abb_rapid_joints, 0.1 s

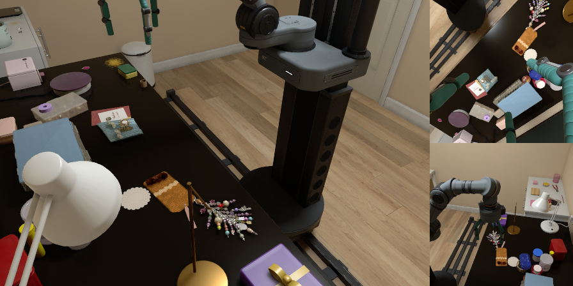R joints 2 0 24 58 -41 121 -43, 592 -18 1163, 0 0 -100, 0 100 0, 128. Torso joints 766. Base. Camera 857 830 1487, -40 -68 -62, -86 50 0
MoveAbsJ [2.0,-0.3,24.0,58.2,-41.5,121.0,-43.2], vmax, fine, tool0;
g_MoveTo 128.0;
Set_torso [765.8];
Set_base [0.0,0.0,0.0];

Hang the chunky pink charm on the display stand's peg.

MoveAbsJ [1.8,-0.3,24.0,58.2,-41.5,121.0,-43.0], vmax, fine, tool0;
Set_base [0.0,22.3,-1.2];
